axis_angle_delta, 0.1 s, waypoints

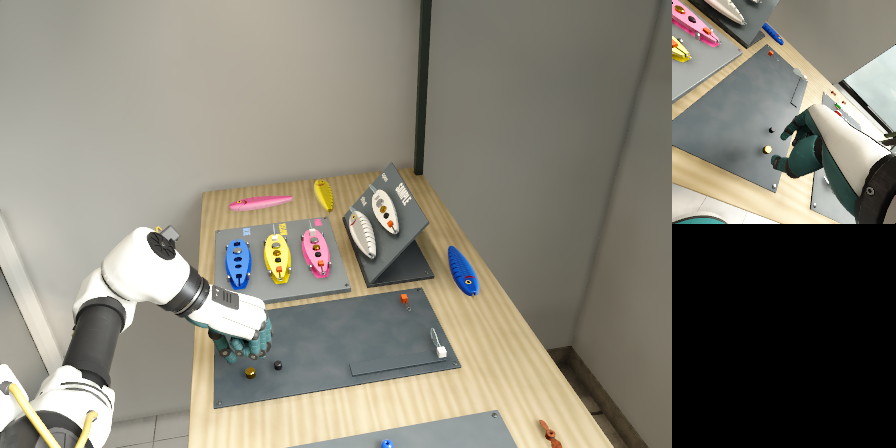R 236 -431 54, 0 0 -100, 25 -97 0, 15, tips 15 26 125, 15 68 125, 7 43 74, -10 40 66, -21 39 60. Base. Camera -338 -632 646, 84 8 -53, 8 -100 -4

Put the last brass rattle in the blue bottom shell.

position: 0.5 0.1 -3.2; rotation: 0.25 -0.06 0.97 0.9; gripper: 1.6; thumb: 0.0 0.0 0.0; index: 0.0 0.0 0.1; middle: 0.0 0.0 0.0; ring: 0.0 0.0 0.0; little: 0.0 0.0 0.0
base: 0.0 0.0 0.1
